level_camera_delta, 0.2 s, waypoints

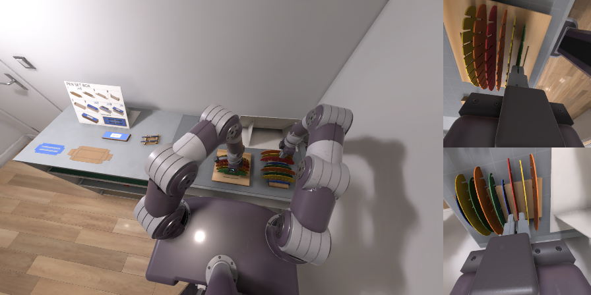R 359 759 441, -1 100 -1, 15 1 99, 10. L 61 772 351, 0 100 0, -16 0 -99, 1. Base. Camera 873, 0 84 55, 100 0 0

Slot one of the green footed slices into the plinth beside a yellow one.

R500500500 L499506500500500500499 B500500500
